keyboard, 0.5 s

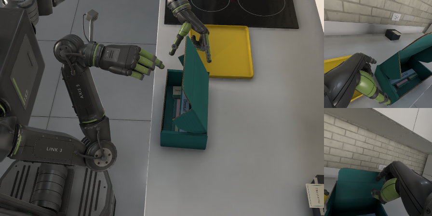R -15 791 704, 78 62 9, 58 -67 -46, 13, tips 15 28 124, 15 67 126, 6 43 74, -10 40 66, -21 40 59. L 93 916 860, -19 66 -73, -96 1 27, 72, tips 15 12 123, 15 -105 124, 7 -43 74, -10 -41 66, -21 -39 59. Base. Camera 1023, 0 81 59, 100 0 0

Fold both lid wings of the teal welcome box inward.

R> d35 r30 w62 k18 q7 l5 L> d31 f18 s10 i1 e17 x1
